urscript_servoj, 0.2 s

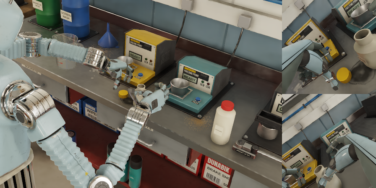R joints 6 38 8 115 53 -37 68, 575 -244 113, 36 89 -29, 93 -38 0, 90, tips 16 36 127, 25 143 127, 6 142 127, -11 144 122, -28 146 106. L joints 80 24 -67 92 30 -86 82, 608 -87 66, 0 0 -100, -100 0 0, 66, tips 16 -48 128, 26 -130 127, 6 -130 127, -9 -63 72, -21 -61 63. Torso joints 373. Camera -483 -907 950, 69 45 -57, 58 -81 6
servoj([0.1132, 0.6685, 0.1418, 2.0090, 0.9209, -0.6389, 1.1783]) # right
rq_move(42) # right
set_thumb([0.016, 0.036, 0.127]) # right
set_index([0.025, 0.143, 0.127]) # right
set_middle([0.006, 0.142, 0.127]) # right
set_ring([-0.011, 0.144, 0.122]) # right
set_little([-0.028, 0.146, 0.106]) # right
servoj([1.3998, 0.4187, -1.1768, 1.6034, 0.5185, -1.5028, 1.4245]) # left
rq_move(99) # left
set_thumb([0.016, -0.048, 0.128]) # left
set_index([0.026, -0.130, 0.127]) # left
set_middle([0.006, -0.130, 0.127]) # left
set_ring([-0.009, -0.063, 0.072]) # left
set_little([-0.021, -0.061, 0.063]) # left
set_torso([0.373])

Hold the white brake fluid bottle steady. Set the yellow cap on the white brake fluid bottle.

servoj([0.1138, 0.6686, 0.1421, 2.0095, 0.9203, -0.6405, 1.1784]) # right
rq_move(43) # right
set_little([-0.027, 0.146, 0.106]) # right
set_thumb([0.016, -0.047, 0.128]) # left
set_index([0.026, -0.131, 0.127]) # left
set_ring([-0.010, -0.063, 0.072]) # left
set_little([-0.020, -0.061, 0.063]) # left
